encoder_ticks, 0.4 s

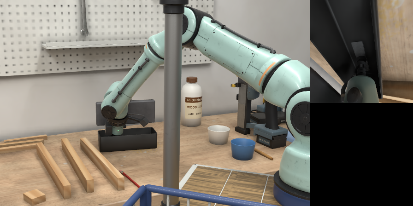R joints -58 63 15 78 -44 32 -24, 628 582 9, 24 16 -96, -80 -53 -29, 40. Camera -621 -22 499, 91 34 -24, 35 -94 1
1385,2770,2216,2931,1546,2409,1778,40

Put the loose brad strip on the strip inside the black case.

1385,2762,2217,2938,1548,2410,1779,40
